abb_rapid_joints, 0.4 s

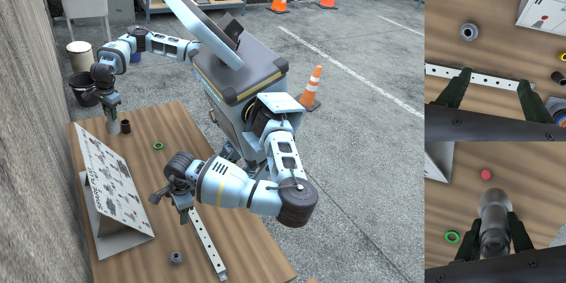R joints 120 45 -98 100 -86 87 -156, 512 -236 173, 0 -1 -100, 51 -86 1, 35. L joints 123 70 -100 122 92 -87 51, 412 336 172, 1 0 -100, 0 -100 0, 67. Torso joints 437. Base. Camera 600 819 954, -37 -64 -67, -90 43 8
T_ROB_R: MoveAbsJ [120.0,45.0,-97.6,100.1,-86.3,86.8,-156.0], vmax, fine, tool0;
T_ROB_R: g_MoveTo 35.0;
T_ROB_L: MoveAbsJ [123.4,70.3,-100.4,121.5,92.3,-87.2,50.8], vmax, fine, tool0;
T_ROB_L: g_MoveTo 67.2;
Set_torso [437.1];
Set_base [0.0,0.0,0.0];

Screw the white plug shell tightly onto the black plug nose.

T_ROB_R: MoveAbsJ [120.8,38.0,-94.4,109.5,-83.9,88.7,-156.4], vmax, fine, tool0;
T_ROB_R: g_MoveTo 25.0;
T_ROB_L: MoveAbsJ [123.4,70.4,-100.5,121.6,92.2,-87.1,50.8], vmax, fine, tool0;
